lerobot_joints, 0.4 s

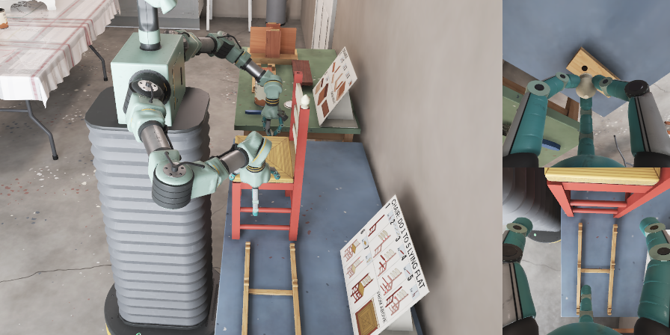R joints 70 70 -79 126 119 -78 98, 373 -234 326, 0 45 -89, 90 -39 -19, 142, tips 0 -82 146, 71 41 146, -70 41 147. L joints 56 66 -91 78 -116 65 -111, 417 508 103, 0 0 -100, -32 -95 0, 20, tips 0 17 145, 16 -9 145, -17 -10 145. Torso joints 495. Base. Camera 404 -1494 1244, -3 83 -56, 100 5 2
{"right_j1.pos": 70.4, "right_j2.pos": 70.4, "right_j3.pos": -79.1, "right_j4.pos": 125.6, "right_j5.pos": 118.6, "right_j6.pos": -77.6, "right_j7.pos": 98.4, "right_grip.pos": 100, "right_thumb_x.pos": 0.0, "right_thumb_y.pos": -81.8, "right_thumb_z.pos": 146.2, "right_index_x.pos": 71.0, "right_index_y.pos": 40.8, "right_index_z.pos": 146.5, "right_middle_x.pos": -70.2, "right_middle_y.pos": 40.6, "right_middle_z.pos": 146.8, "left_j1.pos": 56.0, "left_j2.pos": 66.1, "left_j3.pos": -91.0, "left_j4.pos": 78.4, "left_j5.pos": -115.9, "left_j6.pos": 65.1, "left_j7.pos": -111.3, "left_grip.pos": 14, "left_thumb_x.pos": 0.0, "left_thumb_y.pos": 17.4, "left_thumb_z.pos": 145.0, "left_index_x.pos": 15.5, "left_index_y.pos": -8.7, "left_index_z.pos": 145.0, "left_middle_x.pos": -16.6, "left_middle_y.pos": -9.8, "left_middle_z.pos": 145.1, "t1.pos": 494.6, "forward.pos": 0.0, "left.pos": 0.0, "turn_left.pos": 0.0}

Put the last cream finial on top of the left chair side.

{"right_j1.pos": 70.5, "right_j2.pos": 70.4, "right_j3.pos": -79.1, "right_j4.pos": 125.5, "right_j5.pos": 118.7, "right_j6.pos": -77.7, "right_j7.pos": 98.4, "right_grip.pos": 100, "right_thumb_x.pos": 0.0, "right_thumb_y.pos": -81.8, "right_thumb_z.pos": 146.0, "right_index_x.pos": 70.9, "right_index_y.pos": 40.7, "right_index_z.pos": 146.5, "right_middle_x.pos": -70.3, "right_middle_y.pos": 40.4, "right_middle_z.pos": 146.6, "left_j1.pos": 69.3, "left_j2.pos": 71.9, "left_j3.pos": -92.0, "left_j4.pos": 94.5, "left_j5.pos": -121.7, "left_j6.pos": 81.3, "left_j7.pos": -107.5, "left_grip.pos": 4, "left_thumb_x.pos": 0.0, "left_thumb_y.pos": -9.2, "left_thumb_z.pos": 128.8, "left_index_x.pos": -17.1, "left_index_y.pos": 9.6, "left_index_z.pos": 119.1, "left_middle_x.pos": 16.3, "left_middle_y.pos": 9.6, "left_middle_z.pos": 120.1, "t1.pos": 494.2, "forward.pos": -0.1, "left.pos": 0.0, "turn_left.pos": 0.0}
